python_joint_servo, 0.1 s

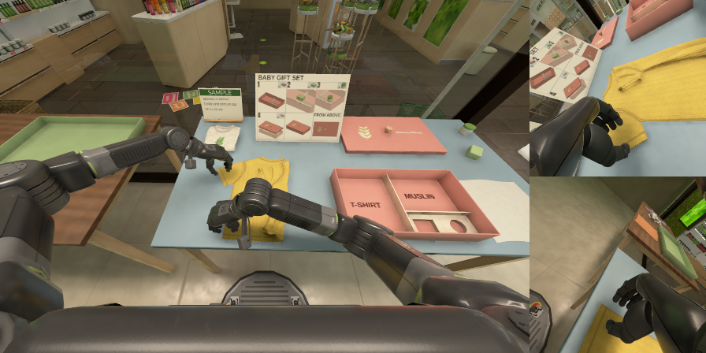R joints 38 10 -68 109 45 -73 -7, 282 126 54, 1 0 -100, 7 100 0, 32, tips 14 24 125, 21 70 125, 4 70 125, -13 71 121, -28 73 109. L joints 74 46 -91 84 100 -43 -34, 517 172 67, -1 -1 -100, -46 89 0, 32, tips 15 -23 125, 21 -71 125, 4 -71 125, -13 -71 122, -27 -72 109. Torso joints 330. Base. Head 0 52. Camera 74 1 615, 60 0 -80, 0 -100 0
right.servo_j([0.671, 0.175, -1.185, 1.898, 0.794, -1.278, -0.130])
right.gripper.move(0.032)
right.move_thumb(0.014, 0.024, 0.125)
right.move_index(0.021, 0.070, 0.125)
right.move_middle(0.004, 0.070, 0.125)
right.move_ring(-0.013, 0.071, 0.121)
right.move_little(-0.028, 0.073, 0.109)
left.servo_j([1.284, 0.801, -1.582, 1.472, 1.740, -0.751, -0.592])
left.gripper.move(0.032)
left.move_thumb(0.015, -0.023, 0.125)
left.move_index(0.021, -0.071, 0.125)
left.move_middle(0.004, -0.071, 0.125)
left.move_ring(-0.013, -0.071, 0.122)
left.move_little(-0.027, -0.072, 0.109)
torso.move(0.330)
base.move(0.000, 0.000, 0.000)
head.move(-0.002, 0.909)

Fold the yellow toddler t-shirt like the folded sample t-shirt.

right.servo_j([0.668, 0.178, -1.187, 1.892, 0.792, -1.270, -0.136])
right.move_thumb(0.015, 0.024, 0.125)
right.move_middle(0.004, 0.071, 0.125)
right.move_little(-0.028, 0.072, 0.109)
left.servo_j([1.277, 0.798, -1.580, 1.464, 1.742, -0.747, -0.601])
left.move_thumb(0.015, -0.024, 0.125)
left.move_index(0.021, -0.070, 0.125)
left.move_middle(0.004, -0.070, 0.125)
